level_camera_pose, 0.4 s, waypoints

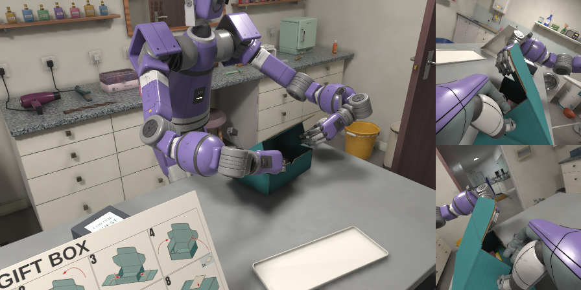R 129 512 933, -1 55 84, 100 -1 1, 29, tips 15 24 124, 21 69 125, 4 67 124, -12 74 122. L 279 512 1099, -80 53 28, 33 0 94, 0, tips 14 -41 124, 21 -52 125, 6 -55 126, -12 -44 120. Base. Camera 1467, -1 44 90, 100 3 0
R532628483499555584600499501029t500500500i500500500m500500500r500500500 L570628525420553528533500594000t500500500i500500500m500500500r500500500 B500500500

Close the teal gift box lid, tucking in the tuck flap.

R527626477503571571599489506030m500502501r499496500 L570628525420553527532500595000t512475489i499513494m499516490
